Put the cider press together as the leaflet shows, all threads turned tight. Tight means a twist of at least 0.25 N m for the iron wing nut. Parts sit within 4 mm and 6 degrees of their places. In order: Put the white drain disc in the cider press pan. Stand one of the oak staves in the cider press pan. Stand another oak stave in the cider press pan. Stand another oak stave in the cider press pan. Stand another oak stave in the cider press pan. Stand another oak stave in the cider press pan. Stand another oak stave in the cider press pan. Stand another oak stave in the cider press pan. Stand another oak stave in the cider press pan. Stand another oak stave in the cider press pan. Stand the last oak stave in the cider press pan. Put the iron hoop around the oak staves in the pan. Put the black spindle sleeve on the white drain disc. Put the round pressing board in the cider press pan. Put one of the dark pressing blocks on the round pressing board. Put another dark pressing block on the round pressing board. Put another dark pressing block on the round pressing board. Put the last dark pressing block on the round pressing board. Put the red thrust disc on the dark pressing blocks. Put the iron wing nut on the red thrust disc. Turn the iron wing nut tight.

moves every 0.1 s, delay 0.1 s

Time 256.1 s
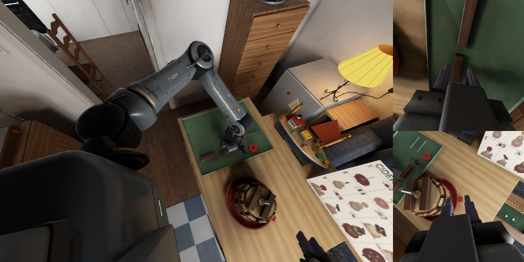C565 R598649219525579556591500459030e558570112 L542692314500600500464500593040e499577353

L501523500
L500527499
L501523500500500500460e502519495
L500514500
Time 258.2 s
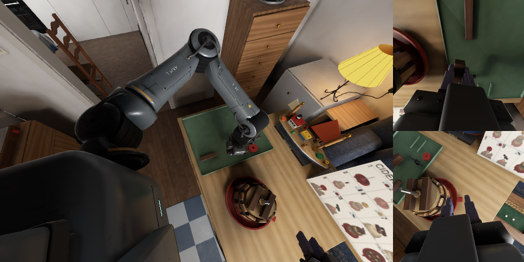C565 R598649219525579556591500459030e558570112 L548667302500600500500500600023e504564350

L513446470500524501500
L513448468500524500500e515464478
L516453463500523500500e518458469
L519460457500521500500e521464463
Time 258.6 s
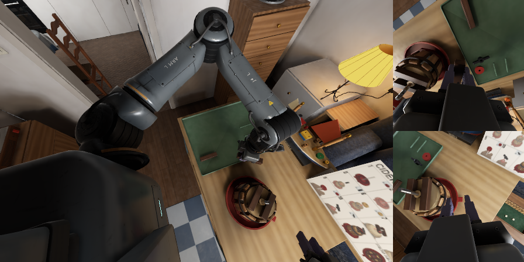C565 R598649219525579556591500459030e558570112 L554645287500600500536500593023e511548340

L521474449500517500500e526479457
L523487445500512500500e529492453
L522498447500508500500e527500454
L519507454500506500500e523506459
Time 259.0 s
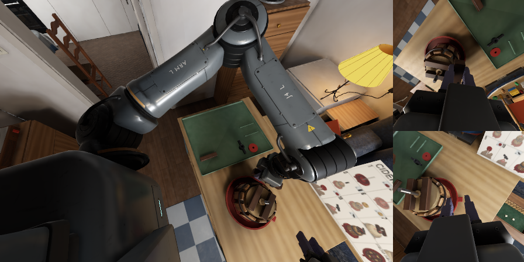C565 R598649219525579556591500459030e558570112 L564637265500600501554500584023e523542320

L513519469e517512472
L507529485499501499500
L503532496
L501528499
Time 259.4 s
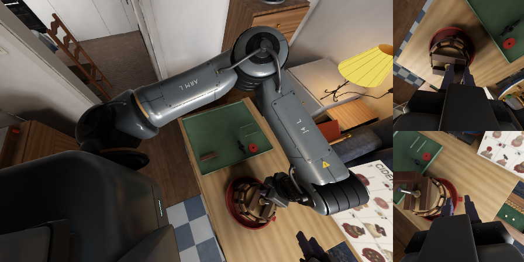C565 R598649219525579556591500459030e558570112 L568647256500600500556500583023e528547312

L500517500
hold
hold
hold
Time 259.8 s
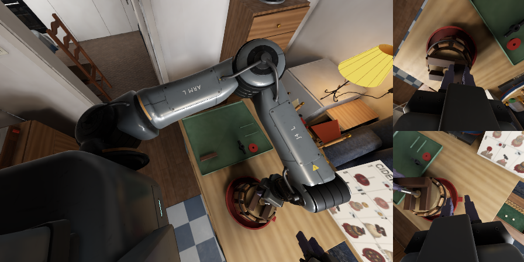C565 R598649219525579556591500459030e558570112 L568653256500600500556500583023e530552311

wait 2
L500507500500501501500
L501513499501501501510
L500510499501500500509
hold
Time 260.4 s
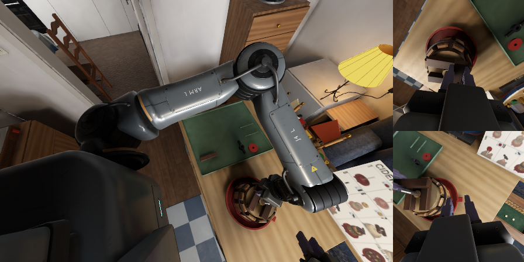C565 R598649219525579556591500459030e558570112 L568656256499600501557500582023e531554310

hold
hold
hold
L500497500
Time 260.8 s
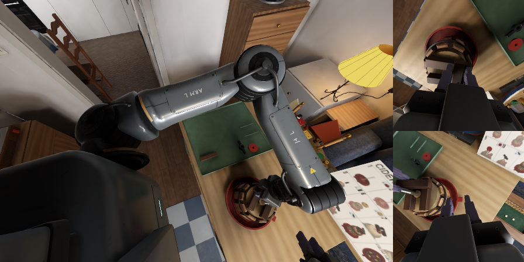C565 R598649219525579556591500459030e558570112 L568656256500600501557499582032e531554310

L500486500
L500473500
L498466502500499500500
L493468506500497500500
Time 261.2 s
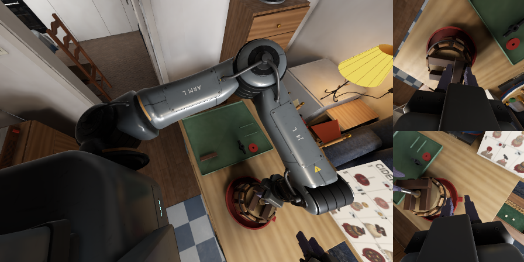C565 R598649219525579556591500459030e558570112 L568648256500600501557499582032e529548312

L481479515500491500500
L469491526500485501500
L459500534499480500500e477499542
L455505538500477500500e471490543
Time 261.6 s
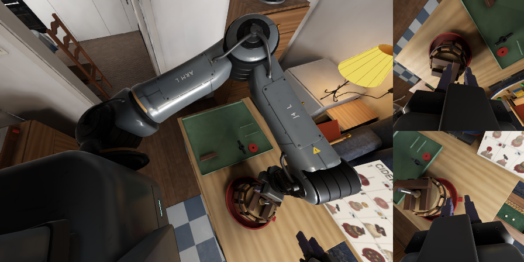C565 R598649219525579556591500459030e558570112 L558641264500600501542500591032e521545326

L453511539500477500500e470494540
L454518537500477500500e471507539
L456527535500478501500e473518538
L460534533500480501508e475529535
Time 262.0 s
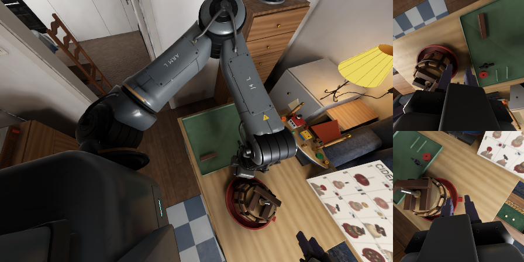C565 R598649219525579556591500459030e558570112 L540645279500600500512500599032e511545339

L463539530500482500500e475534532
L464543529500483500500
L466545528500483500500
L469546526500484500500e469541524
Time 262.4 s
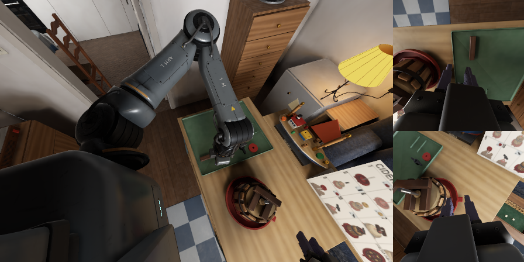C565 R598649219525579556591500459030e558570112 L521664294500600500480500598039e496562355

L475549521501488500500e474542516
L482551515501492500500e479542510
L491544508500496500500e485537504
L496532503500498500500e494524500
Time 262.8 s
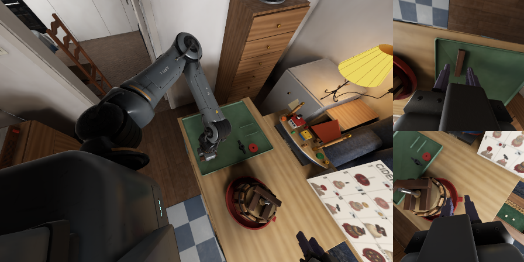C565 R598649219525579556591500459030e558570112 L511686301499600500464500593040e486580360

L500516501
hold
L501500500
L500500500
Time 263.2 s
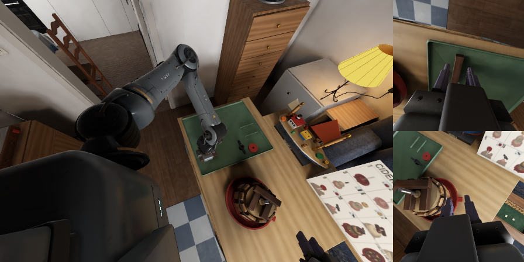C565 R598649219525579556591500459030e558570112 L510692302500600500463500593040e486583360

L500502500
L500511500
L500522500
L500526500500501499500
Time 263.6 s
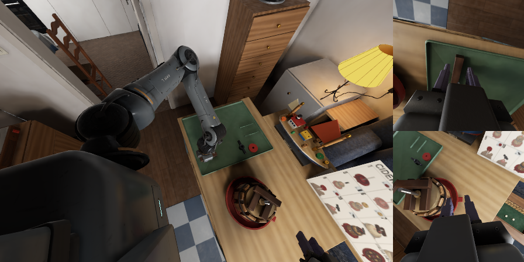C565 R598649219525579556591500459030e558570112 L511697302500600500463500593040e487586359

L500524501500501499460
L500514500
hold
L501500500
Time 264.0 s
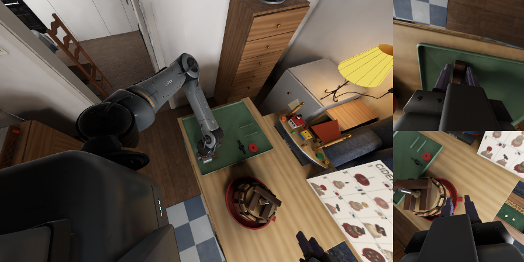C565 R598649219525579556591500459030e558570112 L510704302500600500464500593024e487590358

hold
hold
L500497500
L500486500
L501473499500501500500
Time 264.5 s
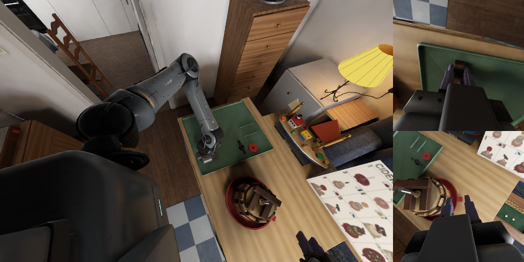C565 R598649219525579556591500459030e558570112 L511703302500600500464500593023e486589358

L505459493500505500500e506477502
L511450486500509500500e516471497
L518449478500515501500
L523452472500520501500
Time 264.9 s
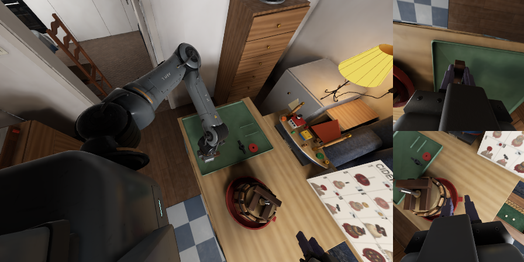C565 R598649219525579556591500459030e558570112 L514684298501600500474500596023e492577357

L525453469500521501500
L524453469500521500500
L524454469500522500500e531457473
L524454469500522500500e528451468
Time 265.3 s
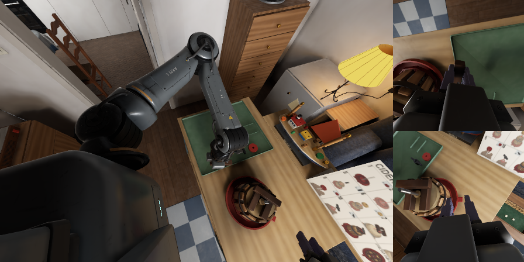C565 R598649219525579556591500459030e558570112 L525663285500600500505500600023e507563347

L525454468500521500500e523450464
L526457467500520501500e518454465
L530463464500519500500e518466463
L532471459500517500500e520479461
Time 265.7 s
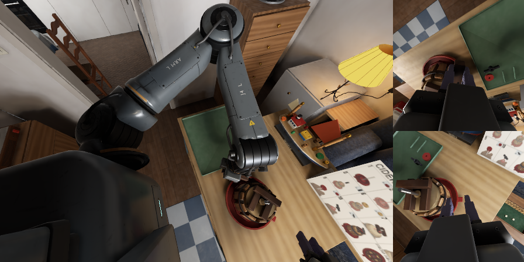C565 R598649219525579556591500459030e558570112 L536644271500600500537500593023e516544332

L535482455500513500500e523490456
L537493454500509500500e524497452
L533501458499507500500
L528508464499505499500
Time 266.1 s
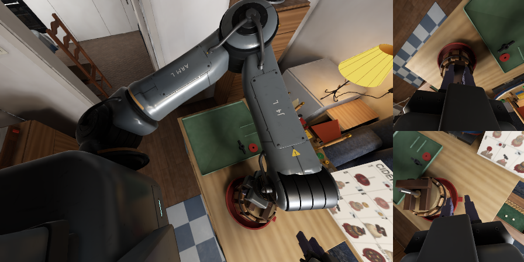C565 R598649219525579556591500459030e558570112 L552637251499600501553500585023e526541312

L519520477500503499500
L509530489
L503532497
L501527500
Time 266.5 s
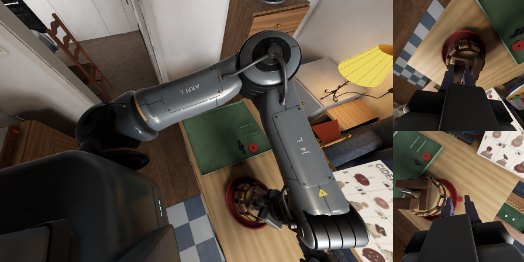C565 R598649219525579556591500459030e558570112 L559647243499600501557500582023e531549304

L500516501
hold
hold
hold
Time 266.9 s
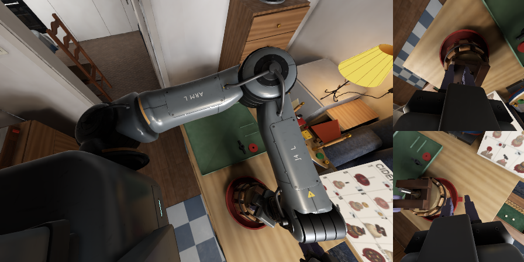C565 R598649219525579556591500459030e558570112 L559653243500600501556500583023e532551304

L501507503
L502513505500501500510
L502510504500501500509
hold
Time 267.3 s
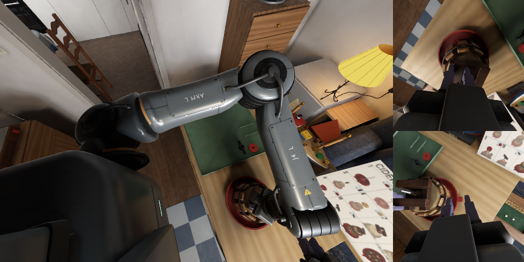C565 R598649219525579556591500459030e558570112 L560656244500600501557500582023e532553304

L500500500
hold
hold
L500497500
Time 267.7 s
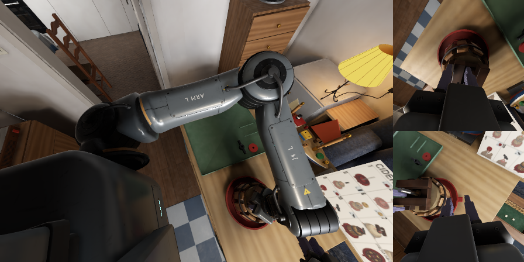C565 R598649219525579556591500459030e558570112 L560656244500600501557500582032e532553304

L500486500
L500474500500499500500
L501467502500497500500
L502469505500494501500e493480505
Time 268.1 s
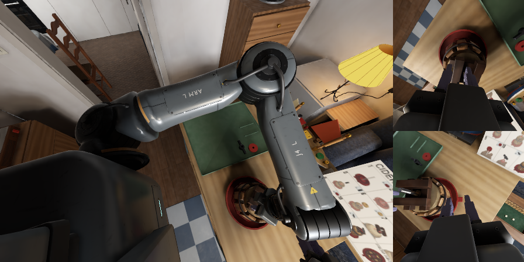C565 R598649219525579556591500459030e558570112 L560647245500600500555500583032e531548306

L504478512501487503500
L506488519502479504500
L508496524502474504500e495493508
L509500526501471505500e495495509
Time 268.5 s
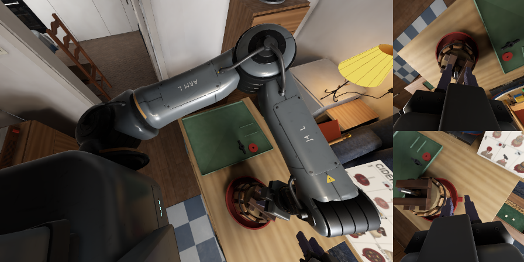C565 R598649219525579556591500459030e558570112 L562640252495600502530500596032e528543309

L509501527501470505500
L509502527501470505500
L509502526500470505500e496502513
L509502527499470506500e494500515
